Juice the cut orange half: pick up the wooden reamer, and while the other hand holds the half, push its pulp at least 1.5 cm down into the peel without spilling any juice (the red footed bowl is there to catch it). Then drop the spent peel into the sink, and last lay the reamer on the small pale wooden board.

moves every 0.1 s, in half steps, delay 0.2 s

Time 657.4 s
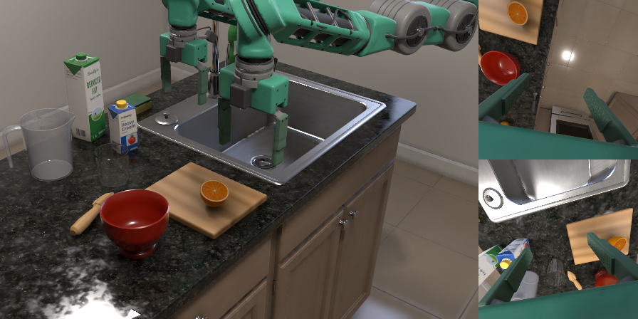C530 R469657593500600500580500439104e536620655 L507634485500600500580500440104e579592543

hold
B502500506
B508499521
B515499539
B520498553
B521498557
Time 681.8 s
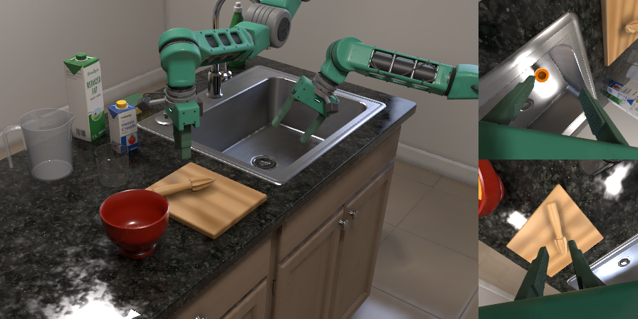C530 R471676550501600501462500592036e520623630 L536687603448585492415447492083e658635578

hold
hold
hold
hold
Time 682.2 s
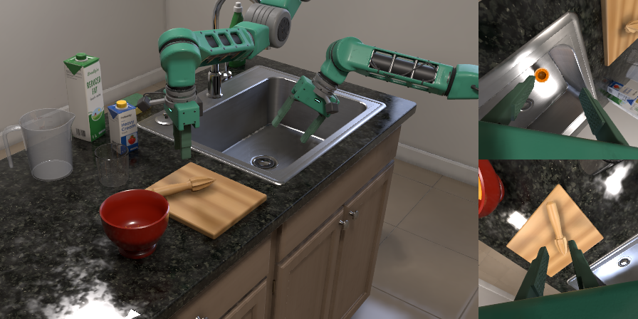C530 R471676550501600501462500592036e520623630 L536687603448585492415447492083e658635578

hold
hold
hold
hold
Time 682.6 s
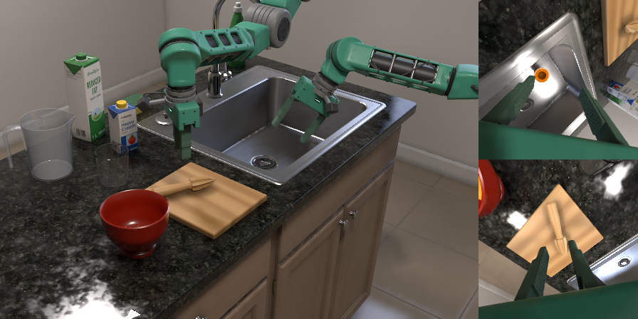C530 R471676550501600500462500592036e520623630 L536687603448585492415447492083e658635578

done
